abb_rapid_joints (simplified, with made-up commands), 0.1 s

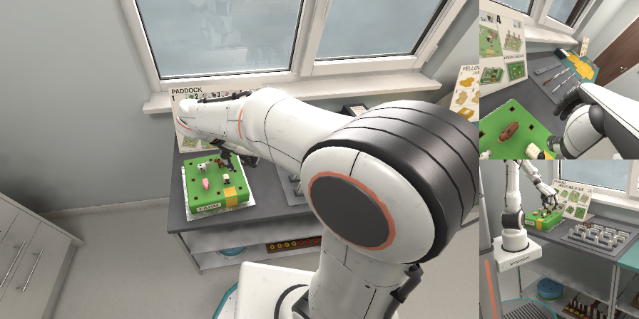R joints -45 9 111 -62 86 94, 481 234 173, -1 2 -100, 53 -85 -2, 48, tips 21 32 177, 34 101 179, 9 101 178, -14 57 89, -31 56 79. Torso joints 501. Base. Camera 18 169 744, 64 9 -76, 14 -99 0
MoveAbsJ [-44.7,9.4,111.5,-61.9,85.6,93.8], v10, fine, tool0;
g_MoveTo 48.2;
Set_thumb [20.8,31.7,177.1];
Set_index [33.7,101.1,178.5];
Set_middle [9.4,101.2,178.1];
Set_ring [-14.0,57.3,89.3];
Set_little [-30.7,55.8,79.0];
Set_torso [500.7];
Set_base [0.0,0.0,0.0];

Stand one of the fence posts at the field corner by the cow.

MoveAbsJ [-41.8,4.9,117.8,-62.3,75.6,90.6], v300, fine, tool0;
g_MoveTo 48.8;
Set_thumb [20.9,31.6,177.2];
Set_index [33.7,101.4,178.5];
Set_middle [9.3,101.4,178.1];
Set_ring [-14.0,57.3,92.3];
Set_little [-29.7,54.8,83.0];
Set_base [-0.1,-0.1,0.0];
